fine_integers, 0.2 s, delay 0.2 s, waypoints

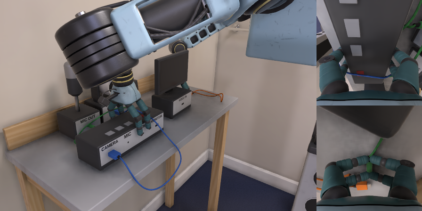R 491 -186 -7, -1 3 -100, 90 44 1, 0, tips 19 -8 109, 19 8 110, -19 5 106, -19 -4 106. L 398 200 60, -1 -14 -99, 100 -1 -1, 89, tips 18 51 131, 19 -55 131, -19 -55 131, -19 51 132. Base. Camera -85 694 417, 56 -73 -40, -79 -61 0
49068,-18636,-675,-16479,-26478,-370,2,1857,-773,10870,1857,849,10955,-1857,532,10579,-1857,-441,10594,39822,20040,6048,21643,21449,-1563,8936,1828,5083,13130,1857,-5473,13134,-1857,-5458,13111,-1857,5114,13206,0,0,0

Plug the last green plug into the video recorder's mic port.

49143,-18629,-989,-16501,-26412,-296,0,1857,-435,10686,1857,280,10575,-1857,583,10692,-1857,-454,10647,40300,20020,6056,21749,21211,-1361,10361,1832,6143,13133,1857,-6353,13164,-1857,-6356,13152,-1857,6164,13203,14,-26,-2
